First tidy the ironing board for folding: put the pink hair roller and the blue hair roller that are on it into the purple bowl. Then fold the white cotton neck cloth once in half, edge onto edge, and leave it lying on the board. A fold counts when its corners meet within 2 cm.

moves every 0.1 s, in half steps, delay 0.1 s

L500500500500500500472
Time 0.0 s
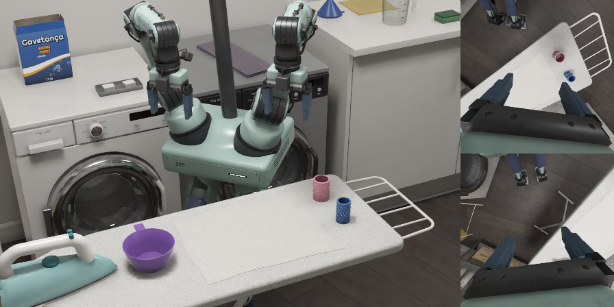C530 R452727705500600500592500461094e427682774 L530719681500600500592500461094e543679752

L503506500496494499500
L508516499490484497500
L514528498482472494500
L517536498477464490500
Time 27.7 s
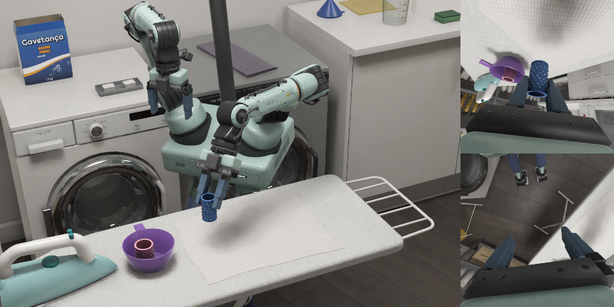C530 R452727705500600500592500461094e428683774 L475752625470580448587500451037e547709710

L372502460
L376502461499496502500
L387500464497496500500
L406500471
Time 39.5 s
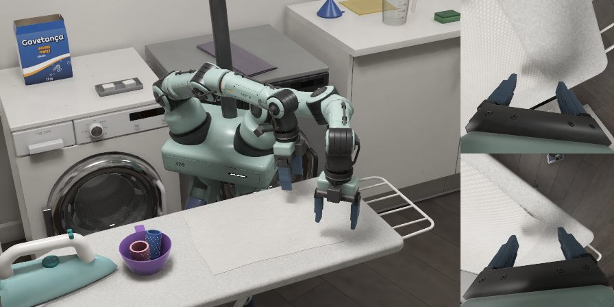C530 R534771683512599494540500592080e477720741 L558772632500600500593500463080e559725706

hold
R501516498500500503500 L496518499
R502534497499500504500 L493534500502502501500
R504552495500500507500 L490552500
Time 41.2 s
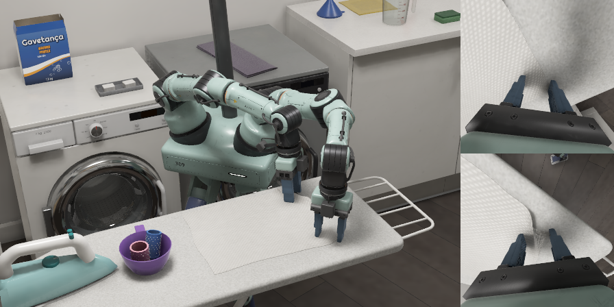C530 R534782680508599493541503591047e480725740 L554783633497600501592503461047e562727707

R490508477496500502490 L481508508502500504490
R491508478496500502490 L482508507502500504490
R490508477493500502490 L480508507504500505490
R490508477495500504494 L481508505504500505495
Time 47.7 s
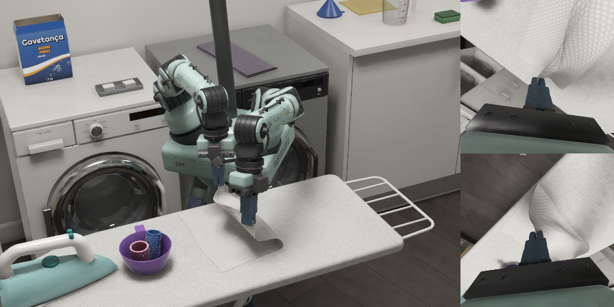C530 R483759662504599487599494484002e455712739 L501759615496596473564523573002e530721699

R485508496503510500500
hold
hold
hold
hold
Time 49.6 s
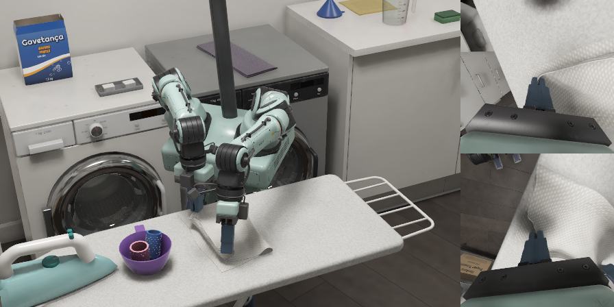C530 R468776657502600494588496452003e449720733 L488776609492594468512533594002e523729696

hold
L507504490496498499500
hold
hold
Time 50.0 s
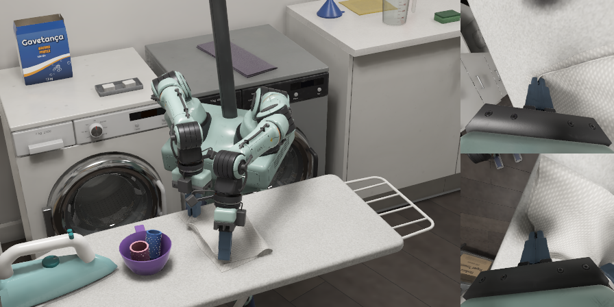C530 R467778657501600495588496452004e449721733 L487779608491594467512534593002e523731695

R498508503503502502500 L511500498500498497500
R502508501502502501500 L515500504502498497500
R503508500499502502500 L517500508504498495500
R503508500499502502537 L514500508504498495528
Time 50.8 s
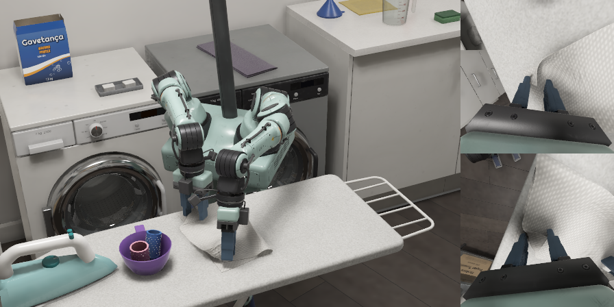C530 R467779656501600494587496452040e449721733 L489779610493595470512530595030e524731695

R497478508502500501500 L503478492493500502500
R491464516 L505464486488500503500
R487444523503500500500 L507442490486500502500
R488428529 L509426504493500500500
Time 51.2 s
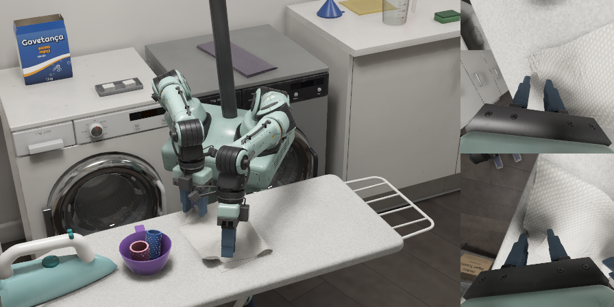C530 R467776657501600494587497452040e449720733 L489776609493594468512533594030e524729696

R495416536503500500500 L507414530504500498500
R497410543 L508412556514500498500
R498412556504500501500 L511414578522500497500
R494418564506500502500 L511420588526500495500
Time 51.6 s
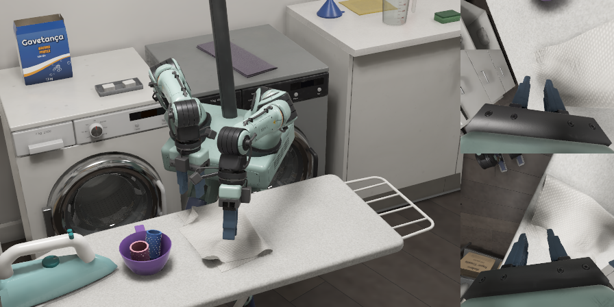C530 R466763663501600495587497452040e447712738 L491763612493594467512533594030e525722698

R495434559509500502500 L509436577524500495500
R493452545 L508454559519500495500
R498474526 L506476535512500497500
hold
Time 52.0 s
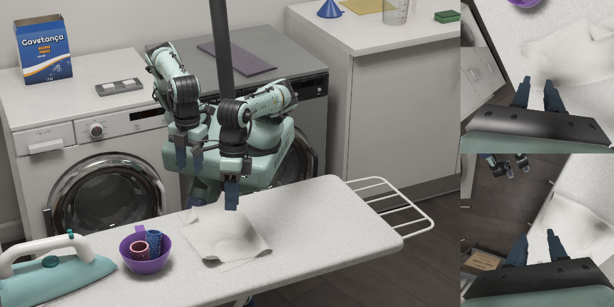C530 R465751672500600499587499451040e445703744 L492751625496598480512521597030e525715702

hold
hold
hold
R499512492500498500540 L490510490496502502470
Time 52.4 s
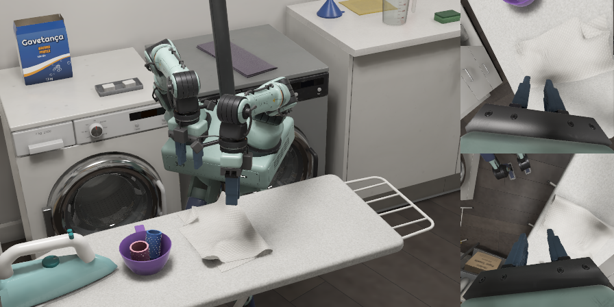C530 R465750674500600499587500451040e444702745 L493750627496598483513518598030e525715702

R499524482497496500500 L478522476490504503500
R498546463496494499500 L460544457485506503500e492528484
R499562449493492500500 L445560440479508504500e486540479
R498578436491490498500 L435572430475510506500
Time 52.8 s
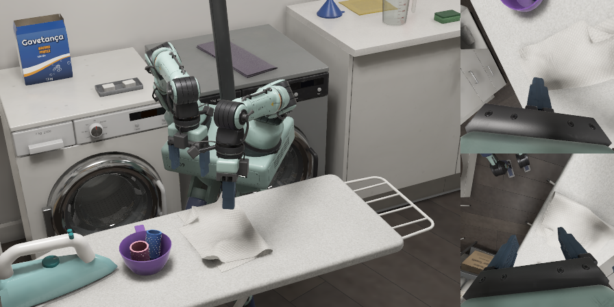C530 R465754670500600498588499453080e445704744 L489754623495597477515523596000e524716701

R499586432490488500500 L434574428472512507500
R498586436490488500500 L446570442479510504500
R500578447493490500500 L463566457486506502500
R499564464 L481562473
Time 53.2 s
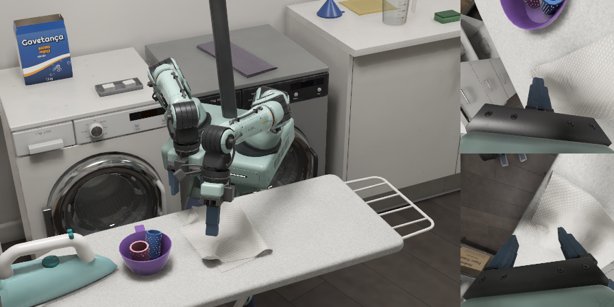C530 R464768660501600493591497459080e446713737 L479766612490593465519536591000e521724698

R499550482500496500500 L491558483
R498544493 L496548492502500501500
R496540499504500501500 L501536496503500500500
R490532503 L501528498
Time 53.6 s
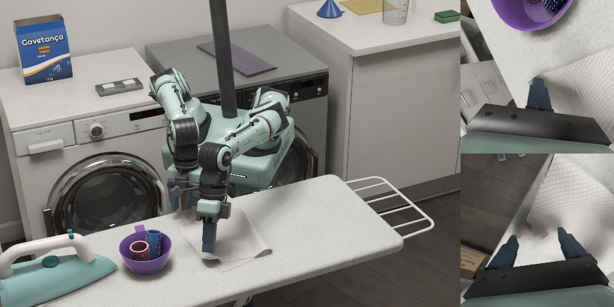C530 R464777656501600493592496462080e447719733 L477775609490593464520537591000e519729696

R486520505507500500500 L501524498
R480508507 L501522498
R476502509507500500500 L500522500503500500500
R473496512 L500522500
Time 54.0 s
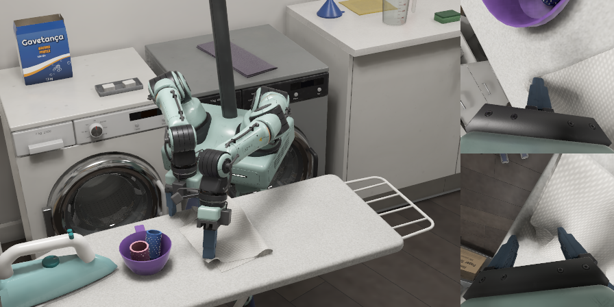C530 R462780657501600496592498461080e446721732 L477779609490593465520536591000e519731695

R472490511504500501500 L498520499
R472484511504500501500 L500514500
R469482511 L501508498
R468484513
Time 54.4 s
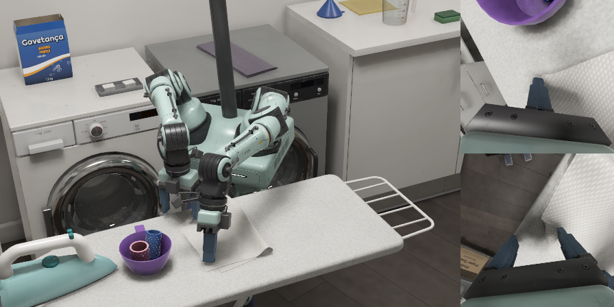C530 R457779659500600499592499461080e444720733 L477781609490593466520536591000e518732695

R465486513
R465490513
R463492512
R469488511
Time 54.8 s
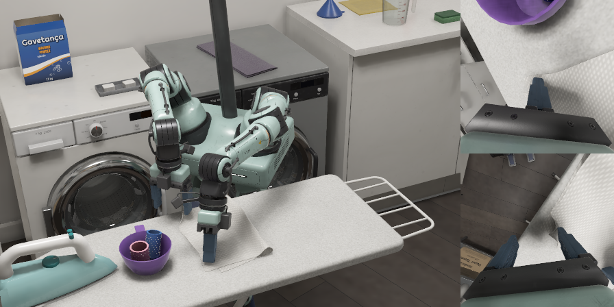C530 R451776661500600499592500461080e440716735 L477781609490593466520536591000e518732695

R477478507
R497464500
R516450492
R530452487497500500500
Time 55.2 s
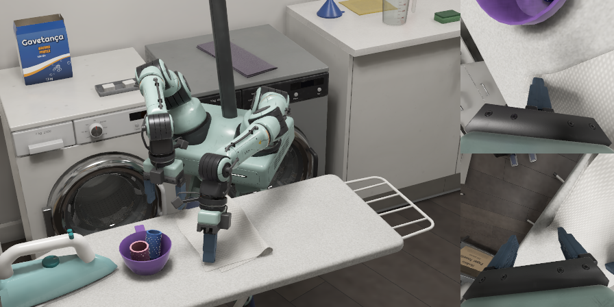C530 R448772662500600499592500461080e437713737 L477781609490593466520536591000e518732695

R530460487494500501500
R522478491
hold
hold
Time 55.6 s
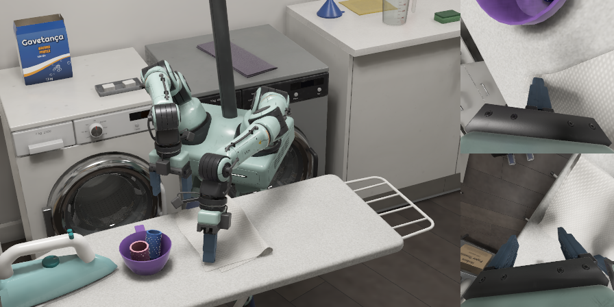C530 R453766661500600497592499461080e441714736 L477781609490593466520536591000e518732695

R501500498
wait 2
R499492512 L500504500
R499484524 L501500498500500500500
R497470543 L506500499
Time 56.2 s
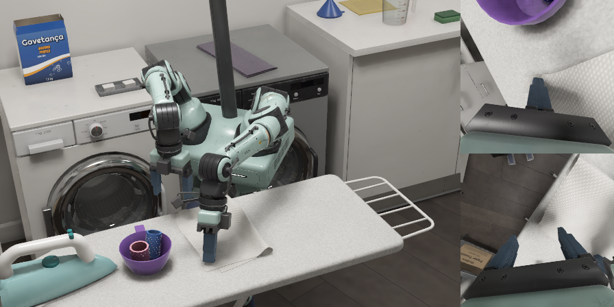C530 R453765661500600497592499461080e442714736 L477781609490593466520535591000e518732695

R496462555 L511500498
R494456564 L521500499501500498500
R496456568 L526500499502500497500
R496456568 L528500499
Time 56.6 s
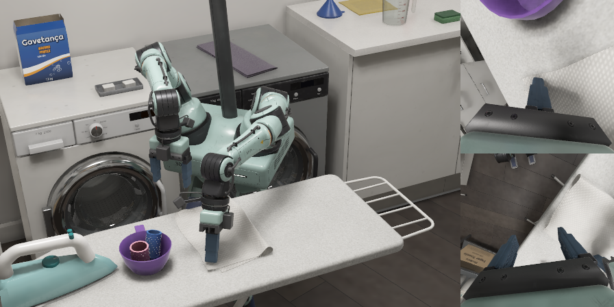C530 R452759670500600497592499461080e437703744 L479781609490594466520535591000e519732695

R496456565 L528500499
R495462556 L527500498501500498500
R497470543 L527500498501500498500
R499484527 L522500497
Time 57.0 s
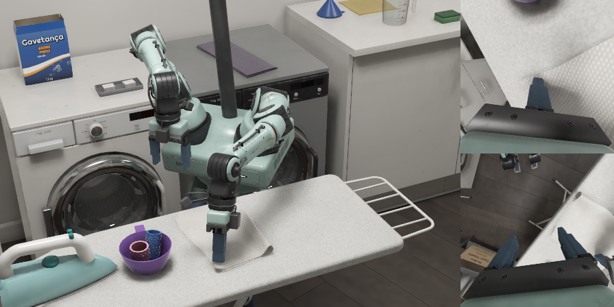C530 R452752680500600496592499461080e433694754 L484781608492594467520534592000e522731695

L518500499501500498500
hold
hold
hold
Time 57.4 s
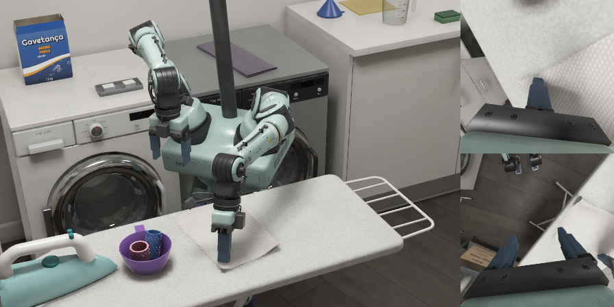C530 R452751683500600497592499461080e432691757 L486781608492594468521533592000e523731695

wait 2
R504512485498500499460
R510526467498502499460
R519550442496502499460
R528568421496504499460
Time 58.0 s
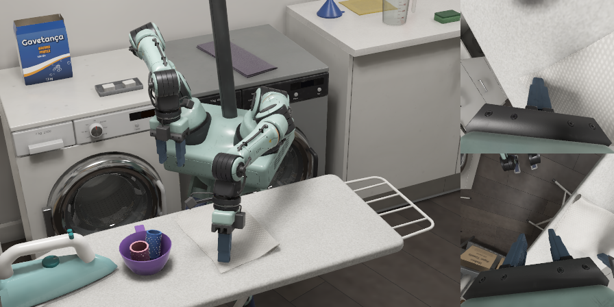C530 R452753680500600496592498461035e433693756 L486781608492594468521533592000e523731695

R533582404494504498464
R534586395494506498500
R531584403493506500500
R527576418
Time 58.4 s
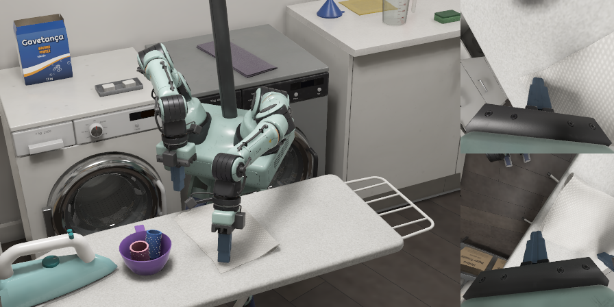C530 R457766665501600493591496458000e439704743 L486781608492594468521533592000e523731695

R521564443
R512554464500502500500
R506546482503502500500
R502542494
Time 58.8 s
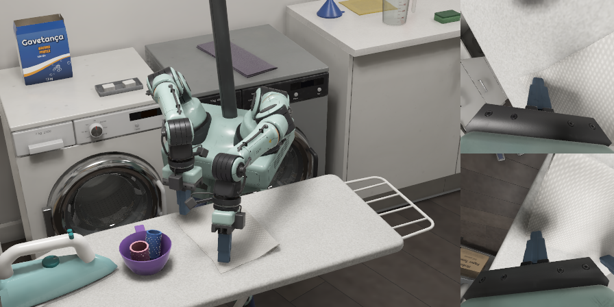C530 R461777655500600492590496457000e445718734 L486781608492594468521533592000e523731695

R502528501503500500500
R502514504
R506504509504500501500
R511502516507500500500
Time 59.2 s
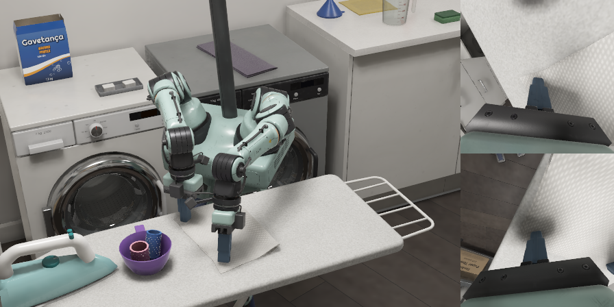C530 R461781655501600494590497457000e446722732 L486781608492594468521533592000e523731695

R515502519509500502500
R516502522509500502500
R514502521507500500500
R512502517
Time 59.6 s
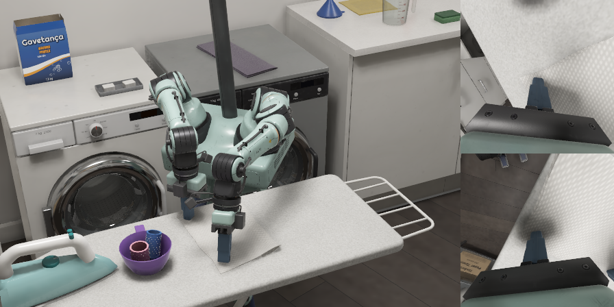C530 R463781658500600498590499456000e447722732 L486781608492594468521533592000e523731695

hold
R505502506
hold
hold
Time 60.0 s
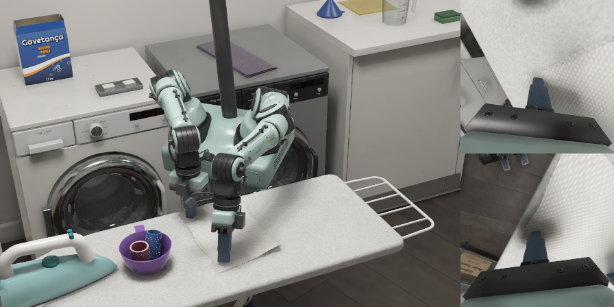C530 R464781660500600499590500456000e447720733 L486781608492594468521533592000e523731695

hold
hold
R500502500
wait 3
R500490500 L501488498
R499474502 L502474501
R500454507 L502452507
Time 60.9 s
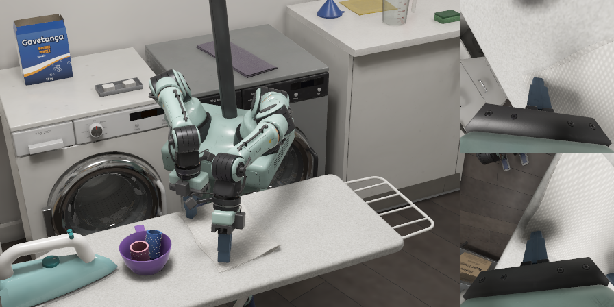C530 R464781660500600500590500456000e447720733 L487781608492594468521533592000e523731695

R498434516500500500540 L502436517500500500540e506472509
R497422530500500500540 L507422530500500500540e522456517
R493414545500500500540 L509414544500500500540e539442525
R490408563500500500540 L514408561500500500540e555426537
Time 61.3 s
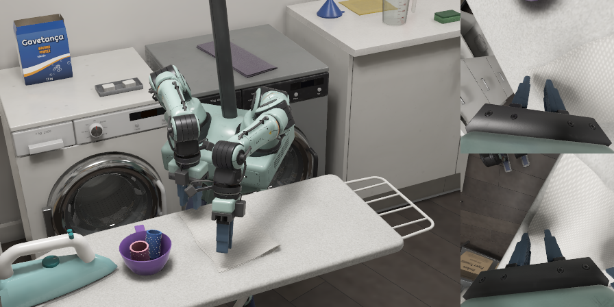C530 R464772662500600500590500456040e447716735 L487772610492594468521533592040e523727696

R487404576500500500539e460410565 L516404575500500500539e562420544
R487406580 L518408579
R489414577 L516414578
R493430562 L514432561
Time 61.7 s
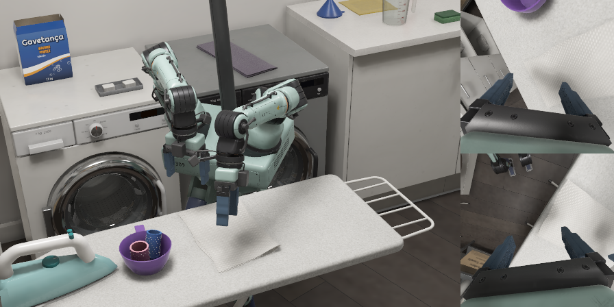C530 R462757673500600499590499456094e441702745 L490756621492594467521534592094e533714703

R493450545 L509450544
R496472525 L505474524
hold
hold
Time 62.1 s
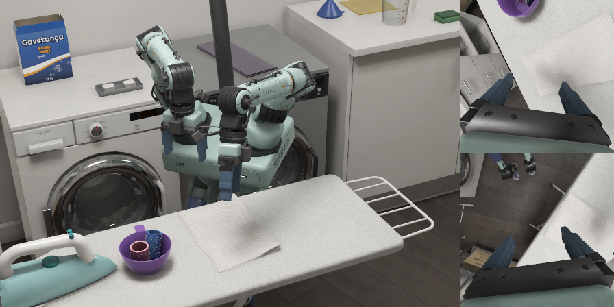C530 R461747682500600499590499456094e438694753 L491747630492594467521534592094e538706709

L500500500
hold
hold
hold
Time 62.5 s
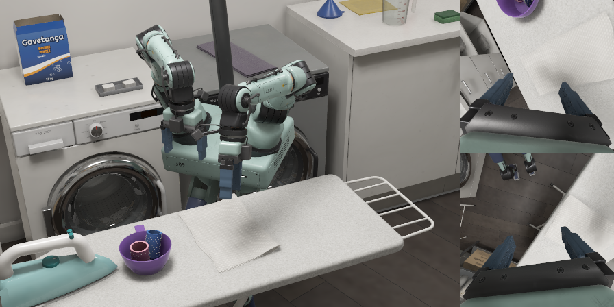C530 R461747682500600500590500456094e438694753 L492746630492594467521533592094e538706710

hold
hold
hold
hold
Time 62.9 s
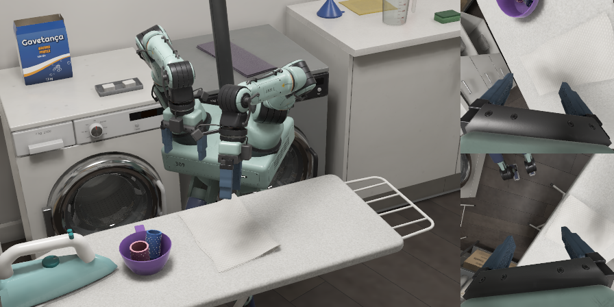C530 R461747682500600500590500456094e438694753 L492746630492594467521533592094e538706710

done
